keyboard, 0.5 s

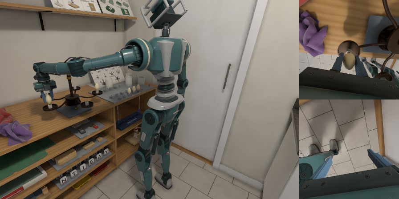R 278 939 1366, 0 100 0, 67 0 74, 110. L -628 452 949, 0 100 1, 71 -1 71, 33. Base. Camera 1421, 2 41 91, 100 -5 0

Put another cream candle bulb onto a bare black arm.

L> f5 s1 x8
